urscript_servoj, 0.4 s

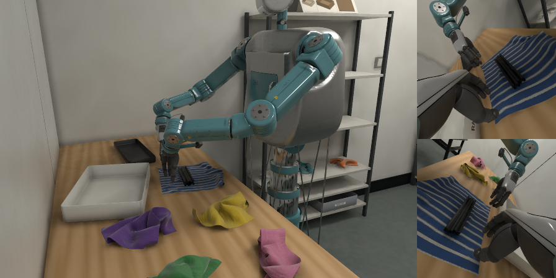R joints 41 38 -51 83 76 -56 -46, 481 -180 69, 1 0 -100, 36 93 0, 40, tips 15 19 125, 21 74 125, 4 74 125. L joints 52 7 -53 54 72 -63 -65, 517 13 63, 5 0 -100, -1 100 0, 38, tips 15 -20 124, 21 -73 125, 4 -73 125. Torso joints 377. Base. Camera 800 1097 532, -36 -89 -29, -92 38 -2
servoj([0.7125, 0.6691, -0.8863, 1.4525, 1.3349, -0.9835, -0.7993]) # right
rq_move(150) # right
set_thumb([0.015, 0.019, 0.125]) # right
set_index([0.021, 0.074, 0.125]) # right
set_middle([0.004, 0.074, 0.125]) # right
servoj([0.9091, 0.1306, -0.9211, 0.9382, 1.2575, -1.1061, -1.1391]) # left
rq_move(155) # left
set_thumb([0.015, -0.020, 0.124]) # left
set_index([0.021, -0.073, 0.125]) # left
set_middle([0.004, -0.073, 0.125]) # left
set_torso([0.377])
set_base([0.000, 0.000, 0.0000])

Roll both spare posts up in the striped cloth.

servoj([0.7923, 0.5885, -0.8909, 1.2071, 1.4961, -1.1173, -1.2082]) # right
rq_move(155) # right
set_thumb([0.015, 0.020, 0.125]) # right
set_index([0.021, 0.073, 0.125]) # right
set_middle([0.004, 0.073, 0.125]) # right
servoj([0.9492, 0.0370, -0.9091, 0.7277, 1.2768, -1.0586, -1.2720]) # left
set_thumb([0.015, -0.021, 0.124]) # left
